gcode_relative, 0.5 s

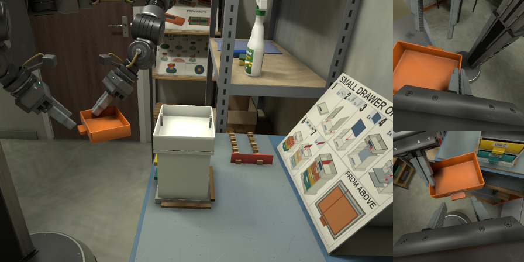R 335 84 1007, 33 51 -79, 84 -55 0, 57. L 323 195 985, -38 -59 -71, -84 55 0, 2. Base. Camera 925 -363 1332, -39 80 -46, 89 46 4

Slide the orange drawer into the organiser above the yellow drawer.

T1 G91 G1 X11.7 Y17.5 Z-26.2 A0.5 B0.0 C0.5 S57.3
T2 G91 G1 X0.0 Y0.0 Z0.0 A0.0 B0.0 C0.0 S0.0
